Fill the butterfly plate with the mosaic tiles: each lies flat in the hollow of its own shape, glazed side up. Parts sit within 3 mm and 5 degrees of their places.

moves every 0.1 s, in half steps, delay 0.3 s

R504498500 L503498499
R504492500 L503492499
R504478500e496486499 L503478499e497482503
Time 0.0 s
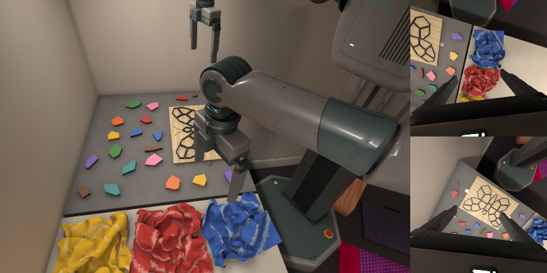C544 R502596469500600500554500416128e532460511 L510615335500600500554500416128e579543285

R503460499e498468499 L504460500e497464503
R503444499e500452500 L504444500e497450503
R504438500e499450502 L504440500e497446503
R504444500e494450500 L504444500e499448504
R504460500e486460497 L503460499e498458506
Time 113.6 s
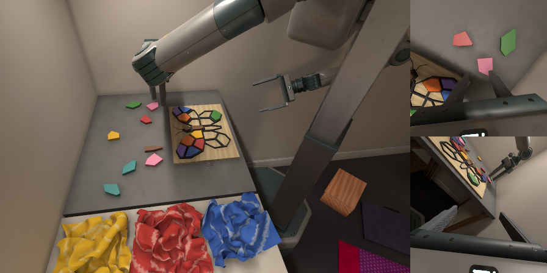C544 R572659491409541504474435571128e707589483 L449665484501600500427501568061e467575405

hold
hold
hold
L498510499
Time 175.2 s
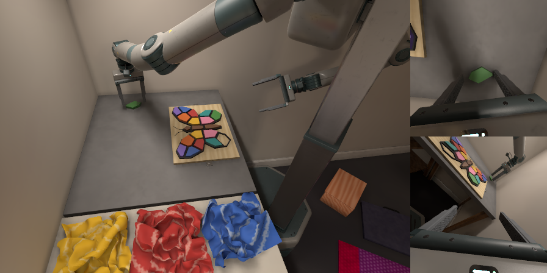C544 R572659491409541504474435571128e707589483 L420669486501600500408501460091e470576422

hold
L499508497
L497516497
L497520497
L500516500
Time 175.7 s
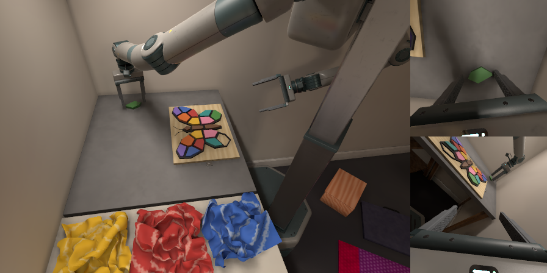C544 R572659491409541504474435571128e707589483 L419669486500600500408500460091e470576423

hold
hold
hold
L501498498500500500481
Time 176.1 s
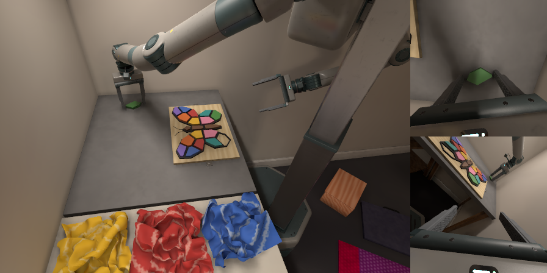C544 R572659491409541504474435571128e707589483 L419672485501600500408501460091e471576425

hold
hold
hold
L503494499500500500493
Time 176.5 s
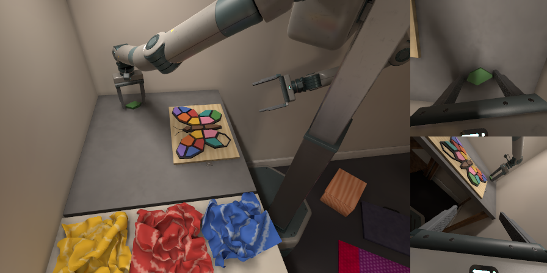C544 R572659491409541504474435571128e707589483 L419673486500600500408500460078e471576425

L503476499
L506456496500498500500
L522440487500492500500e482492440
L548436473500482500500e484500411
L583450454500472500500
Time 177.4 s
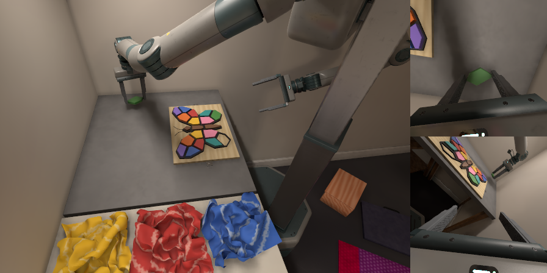C544 R572659491409541504474435571128e707589483 L424663483499600500412499453078e469576412

L636498429499452497500
L636498429499452497500
L634500428501452498500e545524408
L634500427501452498500e546522411
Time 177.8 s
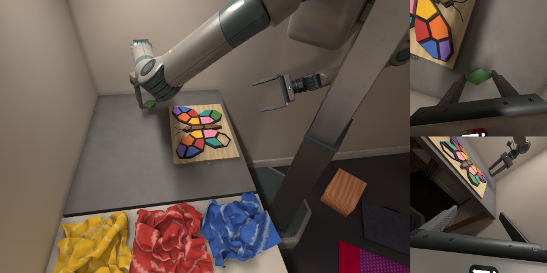C544 R572659491409541504474435571128e707589483 L444661472499600500426500433078e473582393

L634498428501452498500
L634498428501452498500
L633498430499452497500
L633498430498452499500
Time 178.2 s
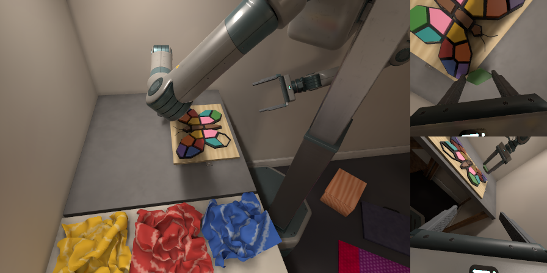C544 R572659491409541504474435571128e707589483 L465661460499600500446500416078e480587377

L633498430498452499500
L633498430500454500500
L631498430500454500500
L633498430501452498500
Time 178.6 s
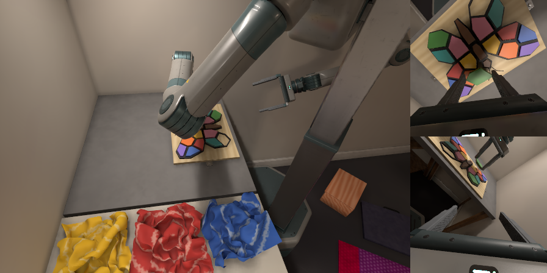C544 R572659491409541504474435571128e707589483 L487661449500600500471500404078e490590364

L630500431499454497500e584512435
L618500437498458499500e577508443
L599504447498464499500
L572510461500474500500
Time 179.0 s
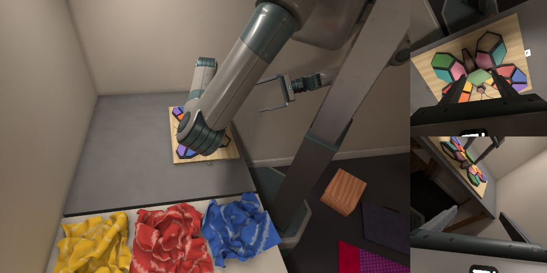C544 R572659491409541504474435571128e707589483 L508661438500600500497500400078e502594353

L550518474500482500500
L529518485
L515516493
L507510498500498500500
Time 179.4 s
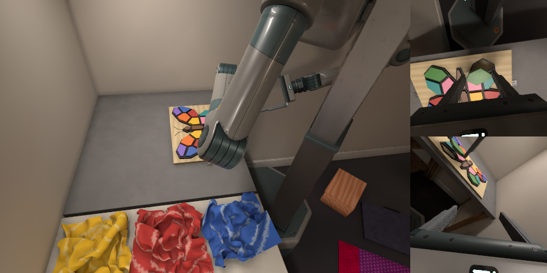C544 R573659490409540504474435571128e707589483 L525662428500600500518500402078e514595345

hold
hold
hold
hold
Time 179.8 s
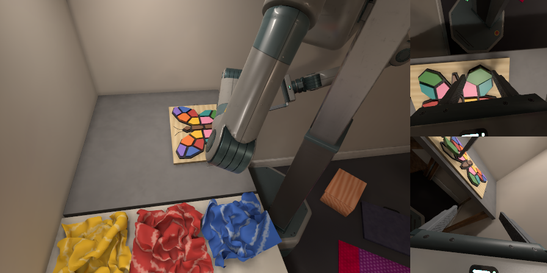C544 R573659491409541504474435571128e707589483 L528665426500600500522500402078e518595343

hold
hold
L499498502
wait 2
L497510501
L497520501
L497526501
L500524500
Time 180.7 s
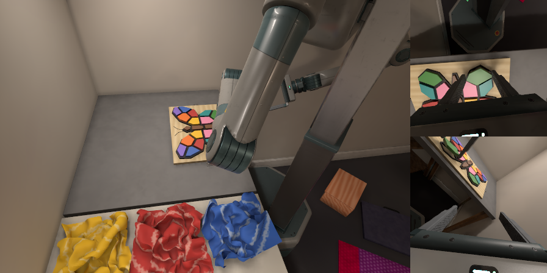C544 R573659491409541504474435571128e707589483 L528665427500600500522500403078e518595343

L500516500
hold
hold
hold
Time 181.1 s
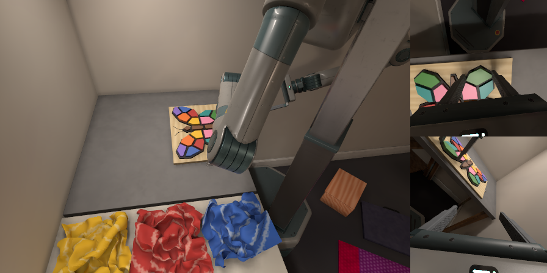C544 R573659491409541504474435571128e707589483 L528669427500600500522500403078e519596343

L500502500500500500510
L500500500500500500505
L500500500
hold
L500488500
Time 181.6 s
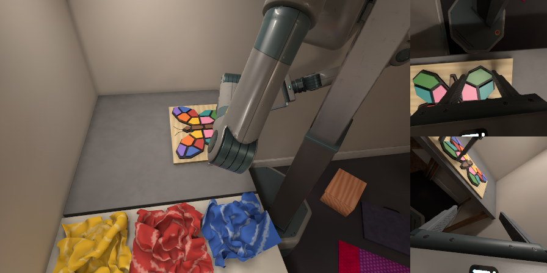C544 R573659491409541504474435571128e707589483 L528670427500600500522500403089e519596343

L500470500
L492456516500500500540
L476450542500500500540
L461450564500500500537e463526565
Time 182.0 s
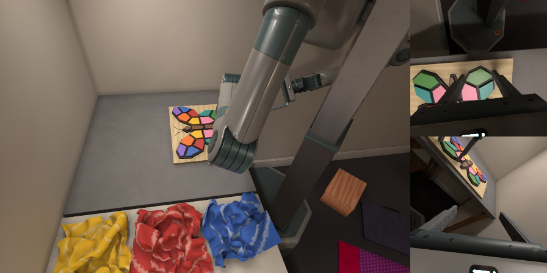C544 R573659491409541504474435571128e707589483 L528669427500600500522500403083e519596343

L450446577
L448442581
L448436581
L452434578e445514590
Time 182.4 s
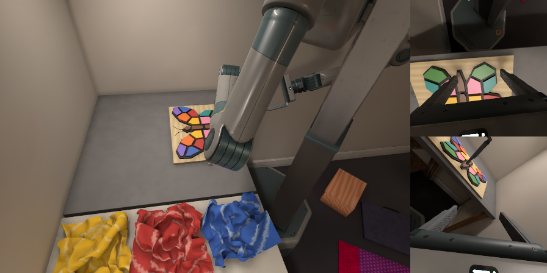C544 R573658490409540504474434571128e707589483 L525662431500600500522500403128e516598348

L454432572e422494588
L454432570e404474586
L456432567e396460583
L459434564e396450578
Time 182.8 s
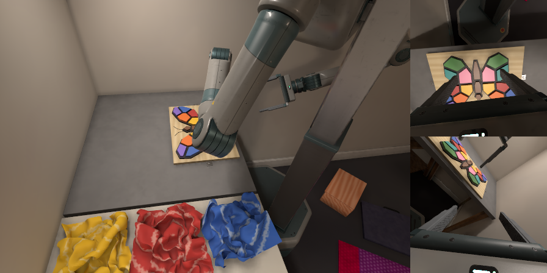C544 R572659491409541504474435571128e707589483 L516653444500600500522500403128e509602362

L463436559e400444573
L465442553e409442566
L470448544e421442556
L478460535e442454540
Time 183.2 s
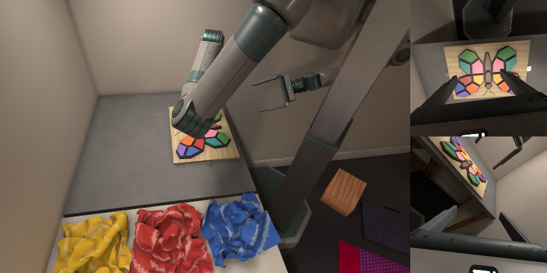C544 R572659491409541504474435571128e707589483 L509642456500600500522500403128e493597376

L489474519
hold
hold
hold
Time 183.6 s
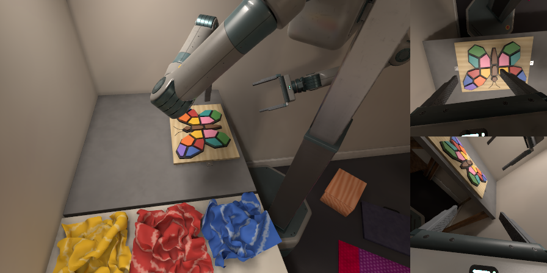C544 R572659491409541504474435571128e707589483 L504634464500600500522500403128e480588386

hold
hold
hold
hold
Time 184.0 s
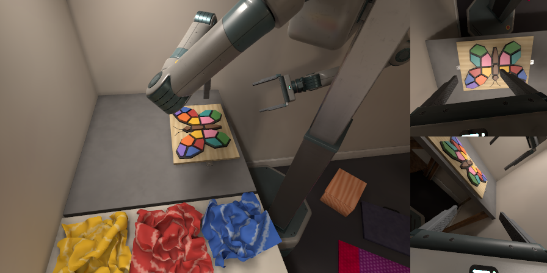C544 R572659491409541504474435571128e707589483 L503632465500600500522500403128e478587387

hold
hold
hold
hold
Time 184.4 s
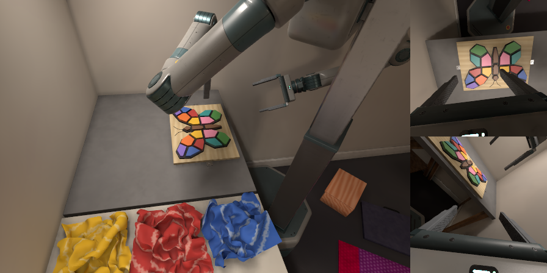C544 R572659491409541504474435571128e707589483 L503632465500600500522500403128e478587387

hold
hold
hold
hold
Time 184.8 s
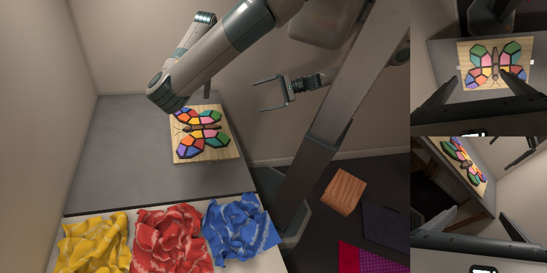C544 R572659491409541504474435571128e707589483 L503632465500600500522500403128e478587387

done
